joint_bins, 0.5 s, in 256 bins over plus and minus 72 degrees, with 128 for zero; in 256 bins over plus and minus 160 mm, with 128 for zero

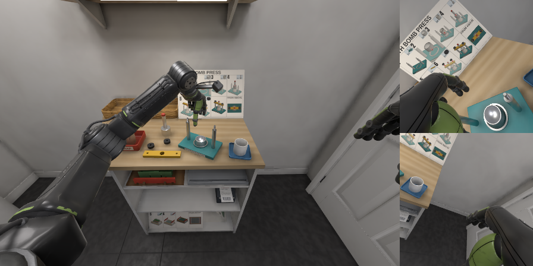R joints 119 61 -73 121 -88 101 -120, 390 -233 303, 0 0 -100, 100 0 0, 96, tips 15 -12 123, 21 106 124, 4 106 125, -13 107 122, -28 104 102. L joints 79 32 -52 84 50 -93 38, 613 193 176, -1 0 -100, -100 -1 1, 79, tips 15 0 124, 24 -94 126, 7 -94 125, -10 -40 66, -21 -39 60. Torso joints 360. Camera 106 26 493, 76 24 -60, 30 -95 0

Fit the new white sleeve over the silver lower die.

128 128 128 128 128 128 128 255 128 128 128 128 128 128 128 128 128 128 128 128 128 128 128 133 99 120 107 123 137 125 210 128 128 128 128 128 128 128 128 128 128 128 128 128 128 128 129
